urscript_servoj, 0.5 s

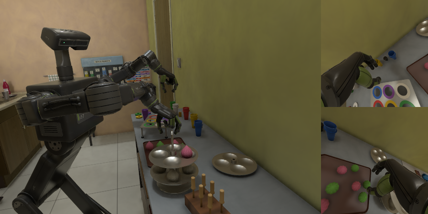R joints 99 13 -96 106 60 -82 92, 467 50 141, 0 2 -100, 100 8 0, 50, tips 15 14 124, 24 80 125, 6 79 125, -10 41 66, -22 39 60. L joints 138 77 -112 122 79 -89 61, 420 359 271, 0 0 -100, -94 -34 0, 32, tips 15 -23 124, 24 -70 125, 6 -70 125, -10 -40 66, -22 -39 60. Torso joints 408. Base. Camera 645 -784 479, -23 94 -25, 97 22 -7
servoj([1.7350, 0.2287, -1.6778, 1.8440, 1.0499, -1.4350, 1.6081]) # right
rq_move(122) # right
set_thumb([0.015, 0.014, 0.124]) # right
set_index([0.024, 0.080, 0.125]) # right
set_middle([0.006, 0.079, 0.125]) # right
set_ring([-0.010, 0.041, 0.066]) # right
set_little([-0.022, 0.039, 0.060]) # right
servoj([2.4141, 1.3403, -1.9511, 2.1214, 1.3824, -1.5472, 1.0682]) # left
rq_move(171) # left
set_thumb([0.015, -0.023, 0.124]) # left
set_index([0.024, -0.070, 0.125]) # left
set_middle([0.006, -0.070, 0.125]) # left
set_ring([-0.010, -0.040, 0.066]) # left
set_little([-0.022, -0.039, 0.060]) # left
set_torso([0.408])
set_base([0.000, 0.000, 0.0000])

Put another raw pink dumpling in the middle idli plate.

servoj([1.6248, 0.1280, -1.7849, 1.8199, 0.9212, -1.4641, 1.7852]) # right
rq_move(123) # right
servoj([2.4054, 1.3472, -1.9581, 2.1344, 1.3698, -1.5374, 1.0773]) # left
set_torso([0.415])
set_base([0.000, 0.000, 0.0002])
